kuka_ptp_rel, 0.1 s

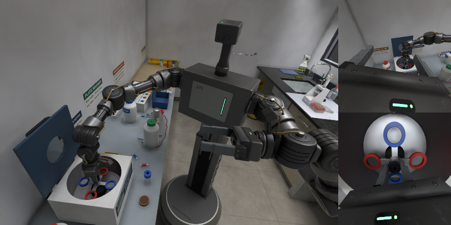R joints 84 23 -103 52 -75 5 168, 643 -302 162, 0 0 -100, 73 68 0, 30. L joints 69 46 -23 115 -56 8 -104, 548 158 644, 41 -91 -7, -87 -37 -32, 110. Torso joints 863. Base. Camera 890 264 940, -69 -46 -56, -59 80 7

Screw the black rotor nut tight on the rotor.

R: PTP_REL {A1 0.00, A2 0.04, A3 0.03, A4 0.08, A5 -0.01, A6 -0.02, A7 -0.01}
R: GRIP(46.1)
